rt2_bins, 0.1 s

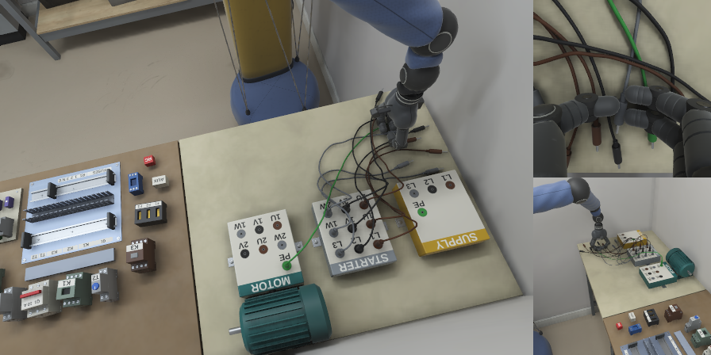R 828 135 7, 0 1 -100, -99 15 1, 5, tips 0 -15 158, 15 12 160, -15 13 160. Camera 1202 -291 846, -40 4 -92, 31 95 -9

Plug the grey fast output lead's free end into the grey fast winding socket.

0 129 127 146 129 127 125 255 128 128 128 128 128 128 128 129 128
